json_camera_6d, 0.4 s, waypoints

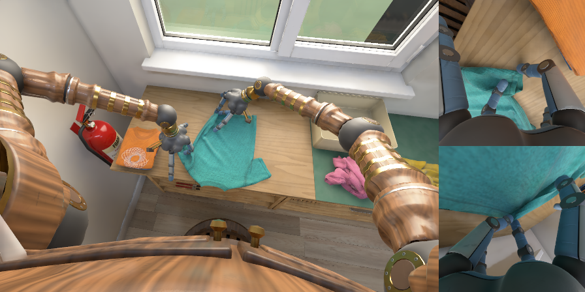R 0 -183 1035, -66 25 71, -73 -42 -54, 0, tips 0 -9 181, 116 0 177, 1 8 183, -115 0 177. L -192 27 945, 0 47 88, -99 -14 7, 35, tips 0 28 179, 143 0 161, 0 -27 178, -145 0 158. Base. Camera 1706, 0 -47 -88
{"right": {"position": [0.000, -0.183, 1.035], "rotation": [-0.160, 0.873, -0.461, -0.733, -0.418, -0.537], "gripper": 0.000, "thumb": [0.000, -0.009, 0.181], "index": [0.116, 0.000, 0.177], "middle": [0.001, 0.008, 0.183], "ring": [-0.115, 0.000, 0.177]}, "left": {"position": [-0.192, 0.027, 0.945], "rotation": [-0.155, 0.872, -0.464, -0.988, -0.137, 0.073], "gripper": 0.035, "thumb": [0.000, 0.028, 0.179], "index": [0.143, 0.000, 0.161], "middle": [0.000, -0.027, 0.178], "ring": [-0.145, 0.000, 0.158]}, "base": [0.000, 0.000, 0.000]}

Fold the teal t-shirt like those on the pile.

{"right": {"position": [0.000, -0.183, 1.035], "rotation": [-0.160, 0.873, -0.461, -0.733, -0.418, -0.537], "gripper": 0.000, "thumb": [0.000, 0.022, 0.159], "index": [0.116, 0.000, 0.177], "middle": [0.000, -0.038, 0.149], "ring": [-0.115, 0.000, 0.177]}, "left": {"position": [-0.189, 0.028, 0.947], "rotation": [-0.155, 0.872, -0.464, -0.988, -0.138, 0.070], "gripper": 0.027, "thumb": [0.000, 0.023, 0.179], "index": [0.146, 0.000, 0.158], "middle": [0.000, -0.023, 0.179], "ring": [-0.145, 0.000, 0.158]}, "base": [0.000, 0.000, 0.000]}
